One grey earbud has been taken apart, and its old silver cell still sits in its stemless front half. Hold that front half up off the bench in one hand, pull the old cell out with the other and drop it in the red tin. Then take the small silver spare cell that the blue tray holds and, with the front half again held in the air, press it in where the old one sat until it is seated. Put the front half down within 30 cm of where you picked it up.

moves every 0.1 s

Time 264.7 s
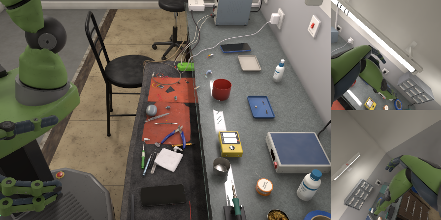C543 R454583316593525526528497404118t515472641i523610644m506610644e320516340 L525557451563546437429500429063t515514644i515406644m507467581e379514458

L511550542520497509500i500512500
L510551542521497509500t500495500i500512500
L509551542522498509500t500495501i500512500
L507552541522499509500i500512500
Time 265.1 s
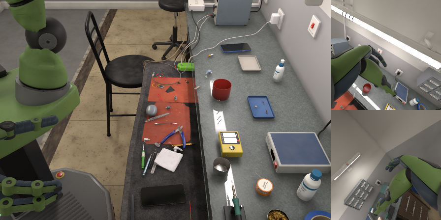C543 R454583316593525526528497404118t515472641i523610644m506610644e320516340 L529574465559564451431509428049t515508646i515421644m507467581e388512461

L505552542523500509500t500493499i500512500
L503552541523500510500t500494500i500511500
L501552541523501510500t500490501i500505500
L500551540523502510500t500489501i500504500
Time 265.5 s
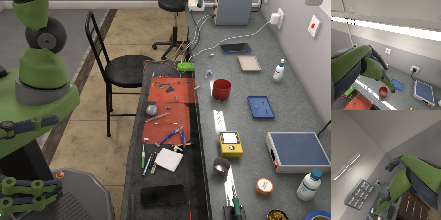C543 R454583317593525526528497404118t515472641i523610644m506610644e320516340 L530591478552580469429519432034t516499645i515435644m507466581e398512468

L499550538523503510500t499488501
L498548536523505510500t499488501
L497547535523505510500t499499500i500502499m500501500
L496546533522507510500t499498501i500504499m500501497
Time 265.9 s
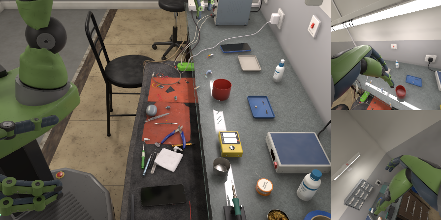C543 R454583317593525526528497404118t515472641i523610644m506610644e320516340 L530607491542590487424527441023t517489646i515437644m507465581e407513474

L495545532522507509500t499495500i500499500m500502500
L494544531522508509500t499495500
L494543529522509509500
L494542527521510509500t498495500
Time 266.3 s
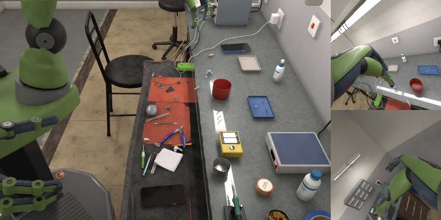C543 R454583317593525526528497404118t515472641i523610644m506610644e320516340 L528622502533594506417532454021t517487646i515436644m506465580e417514478

L493541525521511509500t498498500i500502499
L492540523520512509500t498496500i500504499m500501497
L492540521520512509500t499500500i500499500m500501501
L492539519519513509500t499496500i500501500m500501499
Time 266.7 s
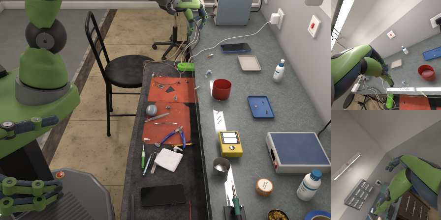C543 R455583317593525526528497404118t515472641i523610644m506610644e320516340 L526634510525594524409531472019t516486646i515438643m506465580e428517481

L492539517519514508500t499497500i500498501m500502501
L491538514519515508500i500501500
L491538511518516507500t499496500i500502499m501501497
L490537509517516507500t499498500i500499500m500501501
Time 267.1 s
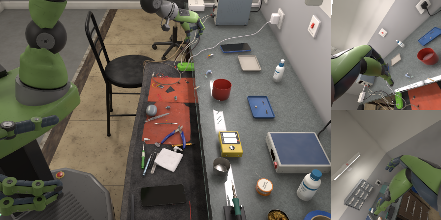C543 R455583317593525526528497404118t515472641i523610644m506610644e320516340 L524645515522590537404528490018t516484647i515437643m506465580e439521484

L490537507516517507500t499497501i500502500m500501500
L490537505516518507500t499499500i500498501m500501501
L489537503515519506500m500501501
L489537499515520506500
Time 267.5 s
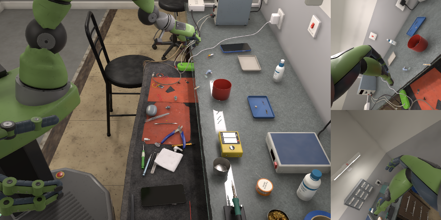C543 R455583317593525526528497404118t515472641i523610644m506610644e320516340 L521658518524583550403519515017t516483647i516437644m506465580e449527487

L488537496514520505500
L487536493513521505500
L485536490511521504500
L484536487510522504500
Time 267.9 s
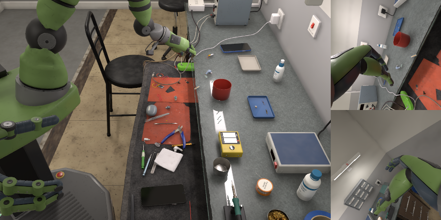C543 R455583317593525526528497404118t515472641i523610644m506610644e320516340 L518669517531577555408510538017t516483647i516437644m506465580e459535490

L482536483509523503500
L481535481508523503500
L479535478507524502500
L477534474506524501500
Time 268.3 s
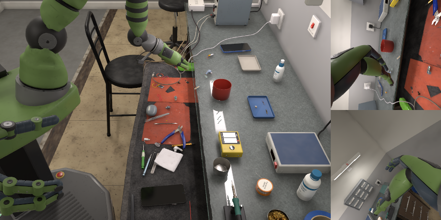C543 R455583317593525526528497404118t515472641i523610644m506610644e320516340 L514679513541574554418504557017t516483647i516437644m506465580e467544494

L475533471505525501500
L472531468503525500500
L470531466501525500500
L470536465500524499500
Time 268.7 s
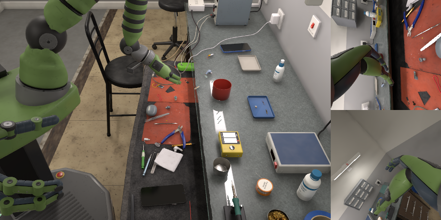C543 R455583317593525526528497404118t515472641i523610644m506610644e320516340 L508689503554571545436499577017t516483647i516437644m506465580e475555498

L472541468500521499500
L479543477500515499500
L487539487
L494531495
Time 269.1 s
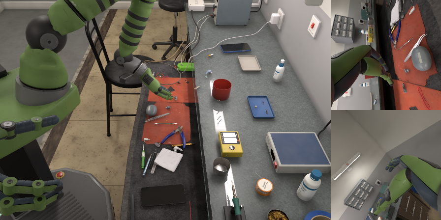C543 R455583317593525526528497404118t515472641i523610644m506610644e320516340 L500703493563571533454500589017t516483647i516437644m506465580e483571502

L497523498
hold
hold
L499502500
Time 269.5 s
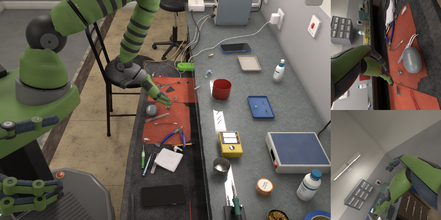C543 R455583317593525526528497404118t515472641i523610644m506610644e320516340 L500709493563571532455500589017t516483647i516437644m506465580e486578503

hold
hold
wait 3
L498498500
L498497500
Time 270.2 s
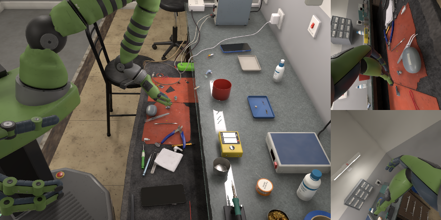C543 R455583317593525526528497404118t515472641i523610644m506610644e320516340 L500709493563571532455500589017t516483647i516437644m506465580e486579503

hold
hold
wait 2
L499502500
L499506500
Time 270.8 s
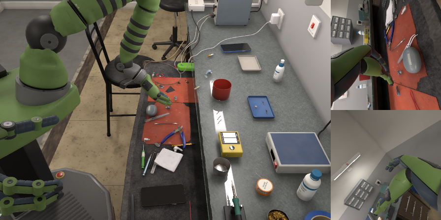C543 R455583317593525526528497404118t515472641i523610644m506610644e320516340 L499709493563571532455500589017t516483647i516437644m506465580e486578503

L499511501
L499515502500499500500
L499518502
L499519501
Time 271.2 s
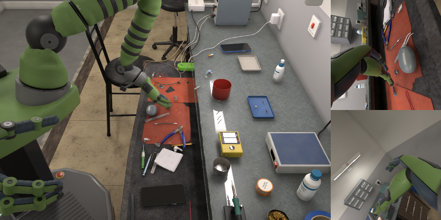C543 R455583317593525526528497404118t515472641i523610644m506610644e320516340 L499713493563571532454500589017t516483647i516437644m506465580e487583504

L499517501500499500500
L499513500
L499509500
L499506500
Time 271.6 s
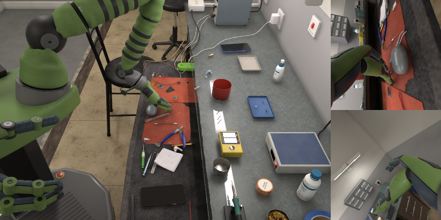C543 R455583317593525526528497404118t515472641i523610644m506610644e320516340 L500718494562571533454500589017t516483647i516437644m506465580e488589504

L499504500
hold
Lt499498500
Lt499498500
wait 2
Lt499495500i499505500
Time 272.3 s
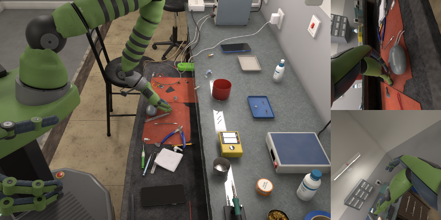C543 R455583317593525526528497404118t515472641i523610644m506610644e320516340 L500719494562571533454500589017t515483647i515437644m506465580e488590504

hold
Li500505500
Lt500495500i501506500
Lt500495500
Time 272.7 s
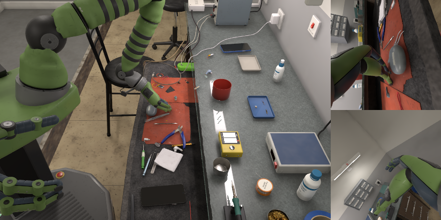C543 R455583317593525526528497404118t515472641i523610644m506610644e320516340 L500719494562571533454499589013t515481647i515441644m506465580e488590504

Lt500495500i500506500
Lt500495500i500507499
Lt499495500i500507499
Lt499495500i500507499
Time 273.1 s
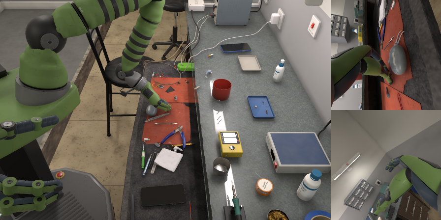C543 R455583317593525526528497404118t515472641i523610644m506610644e320516340 L500719494563571533454500589008t515479647i515447644m506465580e488590504

Li500506500
Lt500495500i500506500
Lt500495500i500506500
Lt500495500
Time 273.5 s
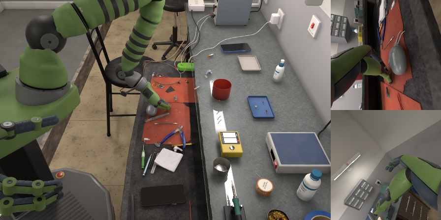C543 R455583317593525526528497404118t515472641i523610644m506610644e320516340 L500719493563571533454500589004t515477647i515451645m506465580e488590504

Lt500497500i501505498m501501500
Lm501501498
Lt500496500i501505498m500501497
L498499500t499496500
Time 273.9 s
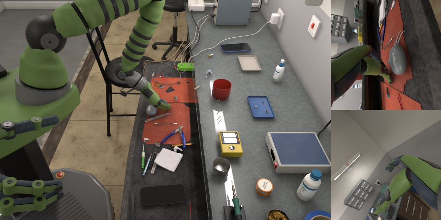C543 R455583317593525526528497404118t515472641i523610644m506610644e320516340 L500719494563571533454500589002t516477647i515453644m506465580e488590504

hold
L498497500i500503498m501501497
L498496500
L498494500
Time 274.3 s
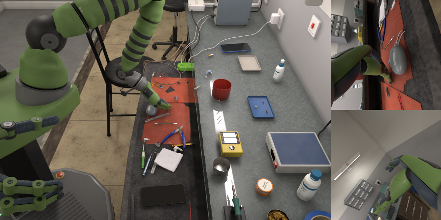C543 R455583317593525526528497404118t515472641i523610644m506610644e320516340 L500719494562571533454499589001t516476647i515454644m506465579e488589504

L499492500
L499490500i500502500m500501497
L500489500
L499490500i500501500
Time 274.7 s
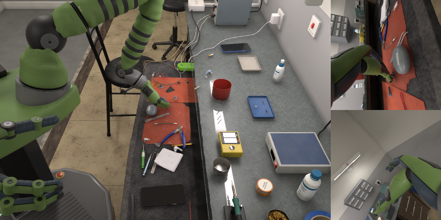C543 R455583317593525526528497404118t515472641i523610644m506610644e320516340 L499716494562571533454500589000t516474647i515457643m506465578e488587504

Li500501499
Lt499495499i500499500m500501503
hold
hold
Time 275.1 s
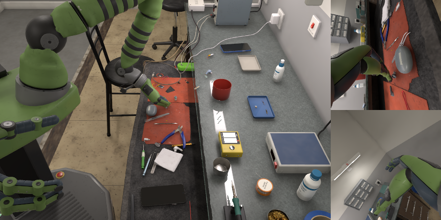C543 R455583317593525526528497404118t515472641i523610644m506610644e320516340 L499715494562571533454500589000t516471646i515456643m506465579e487585504

Lt499495499
Lt499495499
Lt498495499
Lt498495499i500501500
Lt498495499
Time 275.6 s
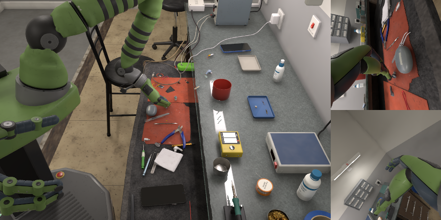C543 R455583317593525526528497404118t515472641i523610644m506610644e320516340 L499715494562571533454500589000t516466646i515453645m506465580e487585504

L499500500t499497500i501504499m500501500
L498502499m500501498
L498503498m500501497
L499503498m501501497
L500502498t499496499m500501497
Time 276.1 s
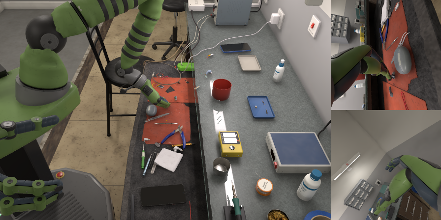C543 R455583317593525526528497404118t515472641i523610644m506610644e320516340 L499716493562571533454500589000t516468646i516455644m506465579e488586504

L502501498
L502501498
L503500498i500503498
L503500498
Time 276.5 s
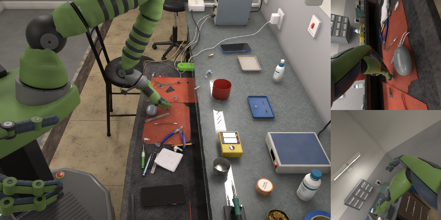C543 R455583317593525526528497404118t515472641i523610644m506610644e320516340 L500717493562571533454500589000t516467646i516455644m506466578e488587503

L503499498
L502498498t499498499i500503499
L501495499
L500491500
